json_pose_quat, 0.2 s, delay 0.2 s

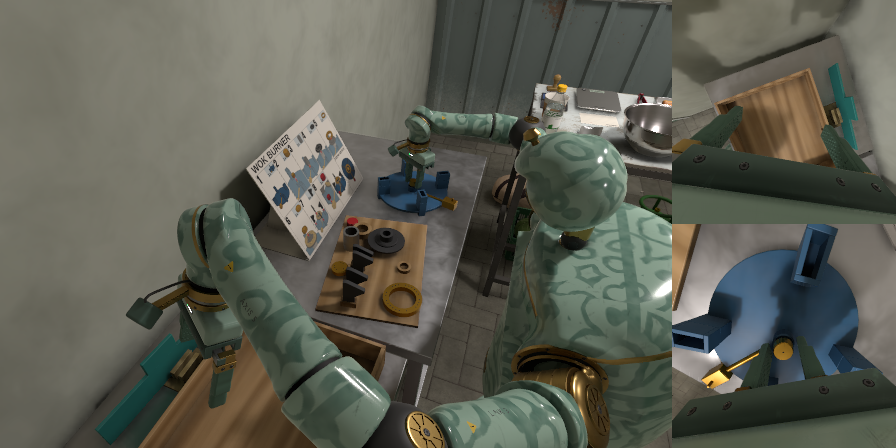R 472 -510 52, 1 0 -100, 84 -54 1, 36. L 551 388 308, 17 29 -94, 84 -54 -2, 110. Base. Camera 246 588 815, 32 -69 -65, -92 -40 -3
{"right": {"position": [0.472, -0.510, 0.052], "rotation": [0.001, 0.877, 0.480, 0.004], "gripper": 0.036}, "left": {"position": [0.551, 0.388, 0.308], "rotation": [0.090, -0.865, -0.471, -0.146], "gripper": 0.110}, "base": [0.000, 0.000, 0.000]}

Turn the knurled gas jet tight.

{"right": {"position": [0.471, -0.510, 0.052], "rotation": [-0.001, 0.655, 0.756, 0.004]}}
